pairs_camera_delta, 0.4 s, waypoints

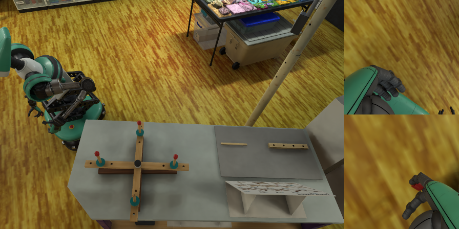R -1428 10 2291, -52 83 21, 40 1 92, 76, tips 15 7 124, 22 129 107, 4 65 125, -13 131 104, -28 67 109. L -973 85 1776, -68 -30 67, 18 -95 -24, 52, tips 15 -13 124, 21 -80 125, 4 -81 125, -12 -80 121, -27 -83 110. Base. Camera 2077, 8 -59 -80

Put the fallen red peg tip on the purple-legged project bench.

R: position x=-37 y=-4 z=-51 rotation rx=+1.6 ry=-11.8 rz=-16.1 grip=+1 thumb thumb_x=+0 thumb_y=+0 thumb_z=+0 index index_x=+0 index_y=+0 index_z=+0 middle middle_x=+0 middle_y=+0 middle_z=+0 ring ring_x=+1 ring_y=+0 ring_z=+0 little little_x=+0 little_y=+0 little_z=+0 | L: position x=+0 y=+0 z=+0 thumb thumb_x=+0 thumb_y=+1 thumb_z=+0 index index_x=+0 index_y=+0 index_z=+0 middle middle_x=+0 middle_y=-1 middle_z=+0 ring ring_x=+0 ring_y=+0 ring_z=+0 little little_x=+0 little_y=+1 little_z=+0 | base forward=+0 left=+0 turn_left=+0.0
